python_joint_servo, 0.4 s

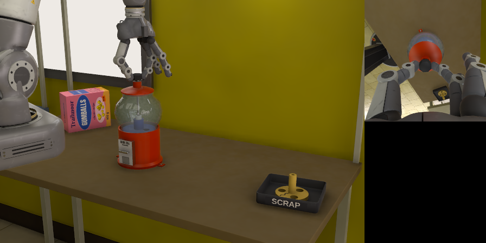R joints -19 18 5 103 -21 70 8, 534 200 294, -1 0 -100, 100 -5 -1, 25, tips 0 -26 175, 30 98 175, 0 23 178, -30 98 175. Torso joints 729. Camera -275 -1084 591, 58 76 -29, 79 -61 -1
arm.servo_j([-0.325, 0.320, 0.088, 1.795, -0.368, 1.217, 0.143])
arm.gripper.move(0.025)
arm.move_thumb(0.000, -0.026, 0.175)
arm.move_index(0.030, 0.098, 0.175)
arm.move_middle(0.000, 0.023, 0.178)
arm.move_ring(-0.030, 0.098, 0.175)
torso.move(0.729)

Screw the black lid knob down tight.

arm.servo_j([-0.430, 0.313, -0.038, 1.802, -0.315, 1.206, 0.912])
arm.gripper.move(0.010)
arm.move_thumb(0.000, -0.006, 0.168)
arm.move_index(0.030, 0.096, 0.176)
arm.move_middle(0.000, -0.009, 0.164)
arm.move_ring(-0.030, 0.094, 0.176)
